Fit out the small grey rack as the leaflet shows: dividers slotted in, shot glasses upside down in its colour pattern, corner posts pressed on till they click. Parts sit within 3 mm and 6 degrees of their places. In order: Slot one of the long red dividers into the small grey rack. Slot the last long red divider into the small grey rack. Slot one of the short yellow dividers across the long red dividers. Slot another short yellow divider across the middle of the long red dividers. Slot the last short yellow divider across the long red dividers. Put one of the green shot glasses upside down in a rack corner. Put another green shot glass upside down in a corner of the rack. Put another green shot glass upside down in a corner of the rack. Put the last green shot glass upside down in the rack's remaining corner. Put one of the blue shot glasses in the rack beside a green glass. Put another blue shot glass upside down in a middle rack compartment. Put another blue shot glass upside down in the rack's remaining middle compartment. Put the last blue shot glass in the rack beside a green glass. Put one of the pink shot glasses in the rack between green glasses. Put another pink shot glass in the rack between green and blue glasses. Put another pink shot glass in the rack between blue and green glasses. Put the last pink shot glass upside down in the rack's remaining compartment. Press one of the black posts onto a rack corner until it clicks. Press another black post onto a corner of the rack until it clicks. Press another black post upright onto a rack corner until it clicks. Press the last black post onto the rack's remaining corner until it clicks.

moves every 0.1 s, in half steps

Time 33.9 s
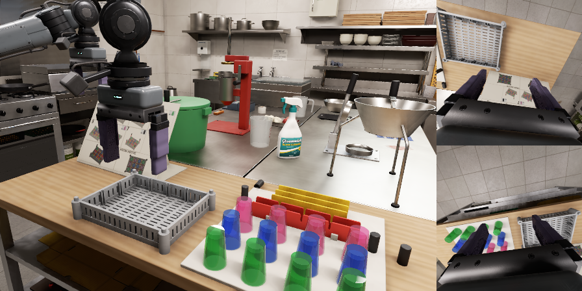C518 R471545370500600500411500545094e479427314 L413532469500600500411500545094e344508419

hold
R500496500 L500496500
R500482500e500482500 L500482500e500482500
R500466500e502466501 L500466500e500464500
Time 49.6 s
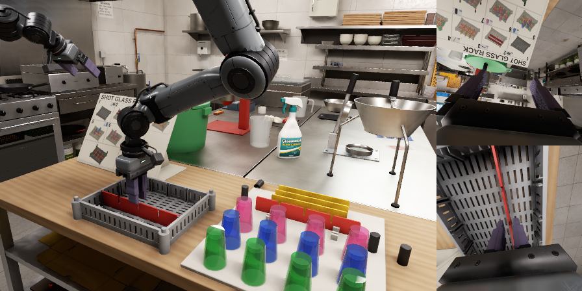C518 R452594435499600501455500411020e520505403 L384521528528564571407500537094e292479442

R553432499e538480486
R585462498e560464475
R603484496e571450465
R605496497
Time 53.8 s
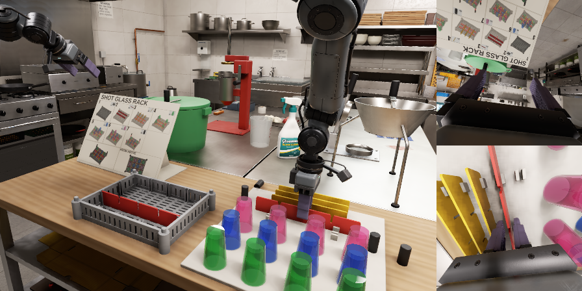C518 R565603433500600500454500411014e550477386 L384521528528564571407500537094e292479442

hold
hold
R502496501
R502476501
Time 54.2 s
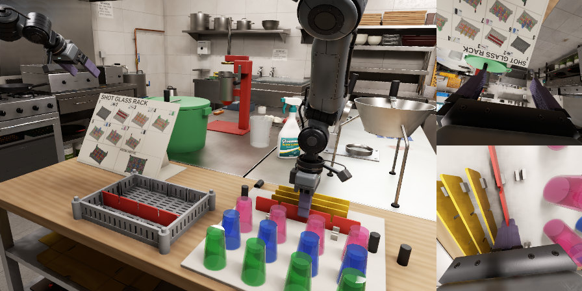C518 R565603433500600500454500411003e551477386 L384521528528564571407500537094e292479442

R500452500
R497428501
R489412502
R464418507
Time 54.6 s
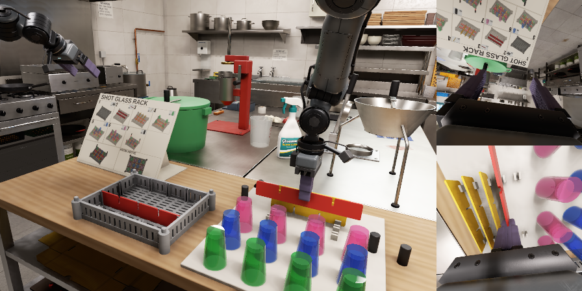C518 R563588434500600500454500411003e555468380 L384521528528564571407500537094e292479442

R436438510
R411466516
R401488516
R398500517
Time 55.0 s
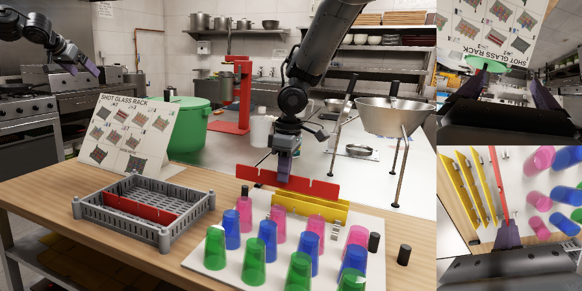C518 R546579437500600500454500411003e556465378 L384521528528564571407500537094e292479442

R398502517e491526525
R396500516e489528531
R398500517
R398500517
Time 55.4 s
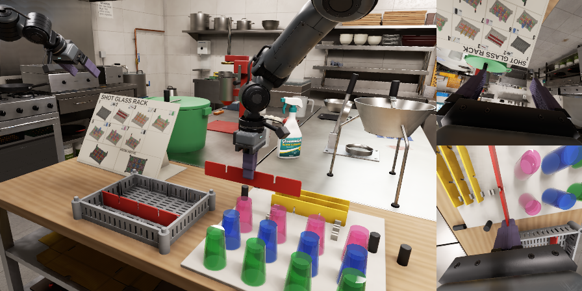C518 R524579440500600500454500411003e554471383 L384521528528564571407500537094e292479442

R398500517
R398500517
R398500517
R398500517
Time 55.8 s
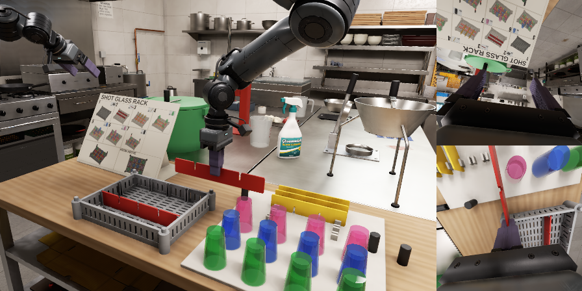C518 R501579444500600500454500411003e547482392 L384521528528564571407500537094e292479442

R398500517
R398500517
R400500518e445540565
R398500517e447524580
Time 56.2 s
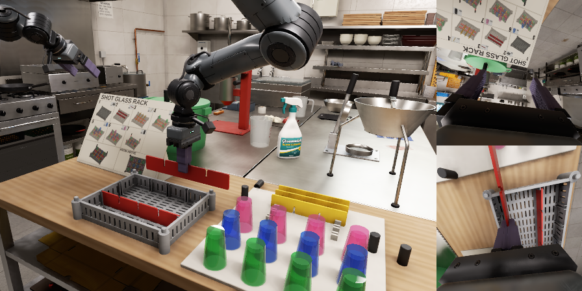C518 R479579448500600500454500411003e537492404 L384521528528564571407500537094e292479442

R401504516e446512589
R417522513e446514567
R438540510
R466542504
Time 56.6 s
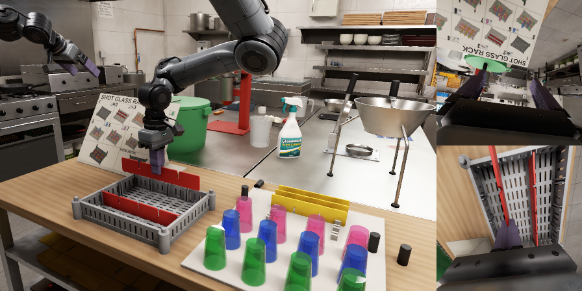C518 R461584451500600500454500411003e525496419 L384521528528564571407500537094e292479442

R487532501
R497516501
R500506500
hold
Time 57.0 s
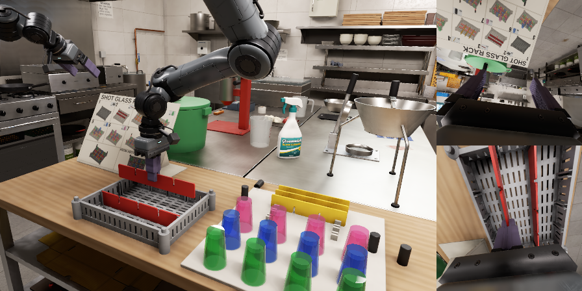C518 R459589451500600500454500411003e523497418 L384521528528564571407500537094e292479442

hold
hold
hold
R499508497500498500500
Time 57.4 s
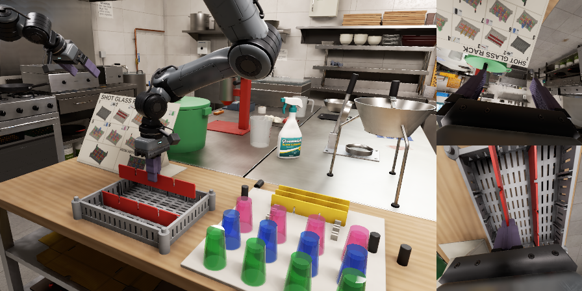C518 R459589451500600500455500411003e523497418 L384521528528564571407500537094e292479442

R499518494
R498522496
R500522500
R500526500
